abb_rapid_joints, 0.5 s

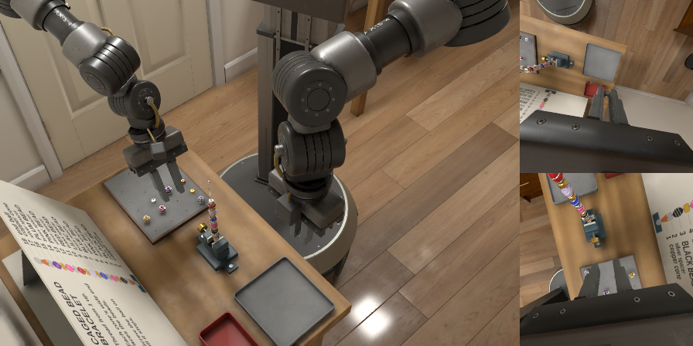R joints 86 17 -110 100 -47 -15 -74, 523 -25 116, 19 36 -91, 88 -47 0, 25. L joints 112 26 -122 79 -71 24 118, 610 281 277, 0 -1 -100, 40 92 -1, 11. Torso joints 831. Base. Camera 1091 430 1045, -57 -26 -78, -41 91 0
T_ROB_R: MoveAbsJ [85.9,17.4,-109.6,100.3,-46.8,-15.1,-74.5], vmax, fine, tool0;
T_ROB_R: g_MoveTo 25.0;
T_ROB_L: MoveAbsJ [111.8,25.7,-122.2,79.2,-71.4,23.5,118.2], vmax, fine, tool0;
T_ROB_L: g_MoveTo 10.5;
Set_torso [830.7];
Set_base [0.0,0.0,0.0];

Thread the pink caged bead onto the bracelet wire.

T_ROB_R: MoveAbsJ [79.1,22.0,-112.7,97.9,-40.0,-17.6,-83.9], vmax, fine, tool0;
T_ROB_L: g_MoveTo 0.4;
Set_base [-0.1,0.0,0.0];
